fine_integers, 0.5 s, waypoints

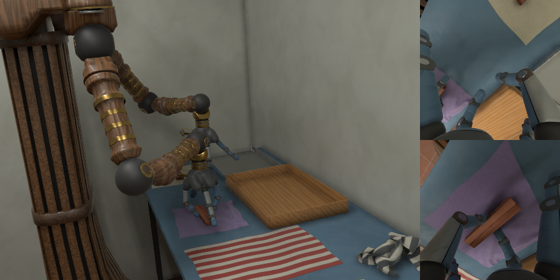R 396 -165 26, 0 0 -100, 100 6 0, 32, tips 0 -25 180, 144 0 159, 0 27 181, -143 0 160. L 481 99 119, 0 0 -100, 0 100 0, 42, tips 0 31 179, 146 0 157, 0 -30 178, -144 0 159. Base. Camera 98 -1669 725, 22 94 -26, 97 -25 -8
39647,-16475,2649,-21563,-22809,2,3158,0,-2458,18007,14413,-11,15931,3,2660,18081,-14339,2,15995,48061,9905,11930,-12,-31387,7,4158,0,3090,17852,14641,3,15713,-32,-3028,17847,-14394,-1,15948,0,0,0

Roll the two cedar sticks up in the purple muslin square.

40993,-16654,3955,-21790,-22579,5,1652,0,-1797,17709,14702,-11,15651,3,1398,17486,-14632,2,15717,48047,9887,11942,-13,-31388,-5,4181,0,3114,17863,14680,3,15738,-32,-3041,17845,-14595,-1,15789,0,0,0
